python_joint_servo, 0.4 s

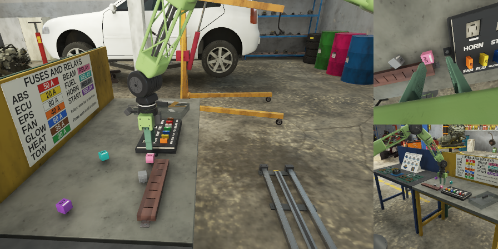R joints 3 62 88 0 30 -27, 960 -52 68, 0 0 -100, 40 -92 0, 46. Torso joints 816. Base. Camera 484 572 510, 42 -81 -42, -89 -45 -2
arm.servo_j([0.058, 1.075, 1.537, -0.005, 0.529, -0.463])
arm.gripper.move(0.046)
torso.move(0.816)
base.move(0.000, 0.000, 0.000)

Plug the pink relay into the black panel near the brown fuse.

arm.servo_j([0.035, 1.088, 1.550, 0.007, 0.508, -0.458])
